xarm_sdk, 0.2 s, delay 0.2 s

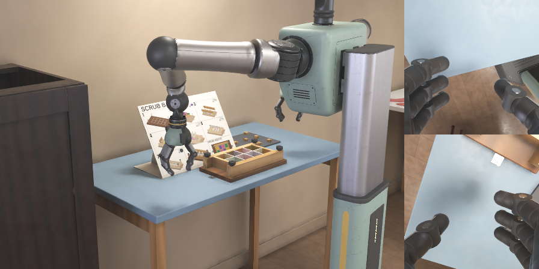R 365 -374 1015, 1 0 -100, 94 34 1, 50, tips 0 -35 144, 23 33 147, 0 34 146, -23 33 146. L 423 293 968, -1 0 -100, -51 -86 0, 51, tips 0 35 145, 23 -33 147, 0 -34 147, -23 -33 147. Base. Camera -780 1721 1638, 59 -76 -28, -79 -61 -1
right.set_servo_cartesian([365.2, -374.1, 1015.3, 179.6, 0.3, 109.9])
right.set_gripper_position(340)
right.move_thumb(0.0, -34.7, 144.4)
right.move_index(23.0, 32.7, 146.7)
right.move_middle(0.0, 33.5, 146.3)
right.move_ring(-23.0, 32.8, 146.2)
left.set_servo_cartesian([423.3, 292.8, 968.2, 179.9, 0.4, -30.6])
left.set_gripper_position(342)
left.move_thumb(0.0, 34.8, 145.0)
left.move_index(23.0, -32.7, 146.8)
left.move_middle(0.0, -33.7, 147.0)
left.move_ring(-23.0, -32.7, 146.8)
base.move(0.0, 0.0, 0.0)

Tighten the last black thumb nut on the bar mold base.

finish()
